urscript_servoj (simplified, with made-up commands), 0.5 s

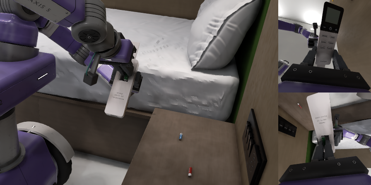R joints 31 40 48 116 -12 20 -71, 453 21 361, 18 72 -67, -98 13 -13, 9. L joints 71 110 67 100 14 53 -123, 448 44 338, 21 -78 58, 98 14 -15, 53. Torso joints 7. Camera 634 -641 626, -19 88 -43, 96 25 9
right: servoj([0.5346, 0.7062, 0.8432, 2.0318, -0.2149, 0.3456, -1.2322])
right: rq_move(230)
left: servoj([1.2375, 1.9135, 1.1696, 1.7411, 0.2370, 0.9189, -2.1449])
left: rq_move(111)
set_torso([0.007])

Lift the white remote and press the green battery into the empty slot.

right: servoj([0.5285, 0.7111, 0.8355, 2.0292, -0.2183, 0.3440, -1.2309])
right: rq_move(254)
left: servoj([1.2353, 1.9138, 1.1713, 1.7426, 0.2378, 0.9182, -2.1453])
left: rq_move(141)
